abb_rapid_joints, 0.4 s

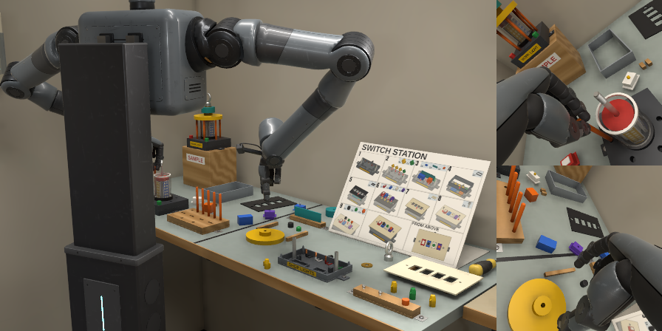R joints 21 88 -87 132 -22 -36 93, 341 -209 141, 0 0 -100, 93 37 0, 46, tips 16 4 123, 27 88 125, 6 44 75, -13 40 66. L joints 6 73 -46 114 21 -31 49, 498 291 146, 5 -1 -100, -96 28 -5, 0, tips 17 -39 124, 24 -54 125, 6 -52 125, -13 -41 61. Torso joints 893. Base. Camera -1151 -834 581, 89 41 -21, 42 -91 -1
T_ROB_R: MoveAbsJ [20.8,87.7,-86.5,132.1,-21.8,-35.8,93.5], vmax, fine, tool0;
T_ROB_R: g_MoveTo 46.0;
T_ROB_R: Set_thumb [16.3,3.5,123.3];
T_ROB_R: Set_index [27.3,88.3,125.1];
T_ROB_R: Set_middle [5.6,43.6,74.8];
T_ROB_R: Set_ring [-13.1,40.2,66.3];
T_ROB_L: MoveAbsJ [5.7,72.5,-45.9,113.8,21.3,-31.4,49.5], vmax, fine, tool0;
T_ROB_L: g_MoveTo 0.0;
T_ROB_L: Set_thumb [17.2,-38.9,123.6];
T_ROB_L: Set_index [24.1,-54.1,124.8];
T_ROB_L: Set_middle [5.6,-52.1,125.2];
T_ROB_L: Set_ring [-13.3,-41.5,61.4];
Set_torso [893.5];
Set_base [0.0,0.0,0.0];

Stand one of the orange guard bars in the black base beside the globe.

T_ROB_R: Set_thumb [16.4,3.6,123.4];
T_ROB_R: Set_index [26.8,88.0,125.1];
T_ROB_R: Set_middle [5.6,43.8,74.5];
T_ROB_R: Set_ring [-13.2,40.2,66.4];
T_ROB_L: MoveAbsJ [4.8,70.6,-45.7,112.3,18.7,-30.8,49.7], vmax, fine, tool0;
T_ROB_L: Set_thumb [17.0,-43.7,122.0];
T_ROB_L: Set_index [24.2,-50.8,123.7];
T_ROB_L: Set_middle [5.6,-51.0,124.7];
T_ROB_L: Set_ring [-13.2,-41.5,61.3];
